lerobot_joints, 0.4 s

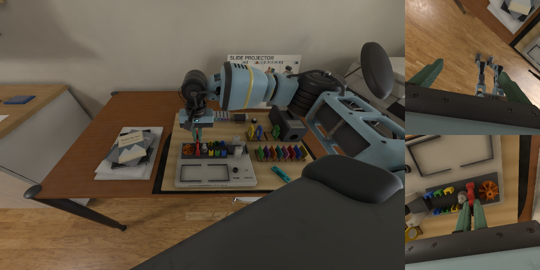R joints 113 35 -89 99 -89 91 87, 504 -157 129, -4 1 -100, 40 92 -1, 7. L joints 150 58 -86 107 -60 115 -123, 397 304 401, 0 0 -100, 0 -100 0, 110. Torso joints 419. Base. Head -24 47. Camera 180 -33 520, 62 -28 -73, -41 -91 0
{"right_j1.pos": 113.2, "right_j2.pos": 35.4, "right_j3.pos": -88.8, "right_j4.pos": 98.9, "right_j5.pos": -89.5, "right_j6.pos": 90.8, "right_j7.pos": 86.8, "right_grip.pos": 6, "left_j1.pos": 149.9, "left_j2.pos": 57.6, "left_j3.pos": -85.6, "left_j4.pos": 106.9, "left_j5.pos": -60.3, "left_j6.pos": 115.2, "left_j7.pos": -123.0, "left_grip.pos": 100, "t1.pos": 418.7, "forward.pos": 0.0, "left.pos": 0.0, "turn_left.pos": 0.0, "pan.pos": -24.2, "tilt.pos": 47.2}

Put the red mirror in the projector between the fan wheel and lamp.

{"right_j1.pos": 112.4, "right_j2.pos": 35.8, "right_j3.pos": -89.7, "right_j4.pos": 101.3, "right_j5.pos": -92.6, "right_j6.pos": 89.1, "right_j7.pos": 88.5, "right_grip.pos": 4, "left_j1.pos": 149.9, "left_j2.pos": 57.6, "left_j3.pos": -85.6, "left_j4.pos": 106.9, "left_j5.pos": -60.4, "left_j6.pos": 115.3, "left_j7.pos": -123.1, "left_grip.pos": 100, "t1.pos": 418.7, "forward.pos": 0.1, "left.pos": 0.1, "turn_left.pos": 0.0, "pan.pos": -24.2, "tilt.pos": 47.2}
